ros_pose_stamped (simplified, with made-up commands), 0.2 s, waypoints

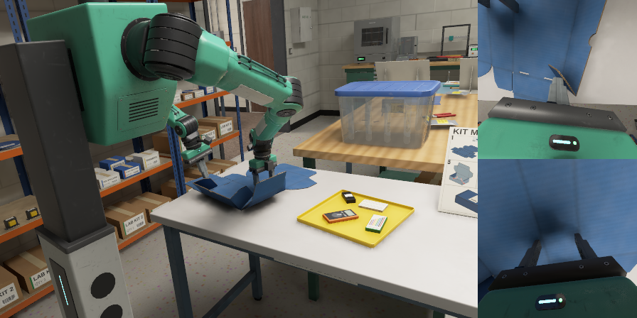R 627 -17 15, 0 0 -100, 99 -16 0, 70. L 465 151 89, 16 -17 -97, -97 14 -18, 0. Base. Camera -438 -880 590, 70 65 -31, 66 -75 -9
right_pose: {position: {x: 0.6266, y: -0.0172, z: 0.0148}, orientation: {x: 0.763, y: 0.646, z: 0.001, w: 0.001}}
right_gripper: {position: 0.0698}
left_pose: {position: {x: 0.4651, y: 0.1508, z: 0.0890}, orientation: {x: -0.645, y: 0.755, z: -0.115, w: 0.006}}
left_gripper: {position: 0.0000}
base: {forward: 0.0000, left: 0.0000, turn_left: 0.000}

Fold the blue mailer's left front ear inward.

right_pose: {position: {x: 0.6246, y: -0.0178, z: 0.0059}, orientation: {x: 0.763, y: 0.646, z: 0.004, w: 0.005}}
right_gripper: {position: 0.0702}
left_pose: {position: {x: 0.4793, y: 0.1682, z: 0.1253}, orientation: {x: -0.646, y: 0.755, z: -0.114, w: 0.004}}
base: {forward: 0.0000, left: 0.0001, turn_left: 0.000}
